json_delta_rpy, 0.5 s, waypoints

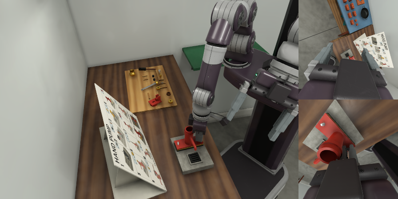R 412 -87 62, 0 0 -100, -84 -55 0, 11. L 518 142 402, 51 -5 -86, 42 -86 30, 94. Base. Camera 909 292 815, -43 -62 -66, -77 63 -8

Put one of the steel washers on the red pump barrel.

{"right": {"position": {"x": -0.3, "y": 0.3, "z": -2.9}, "rotation": {"roll": 0.0, "pitch": -0.1, "yaw": 0.0}, "grip": 0.27}, "left": {"position": {"x": 0.0, "y": -0.1, "z": 0.0}, "rotation": {"roll": 0.1, "pitch": 0.0, "yaw": 0.0}}, "base": {"forward": 0.1, "left": 0.0, "turn_left": 0.0}}
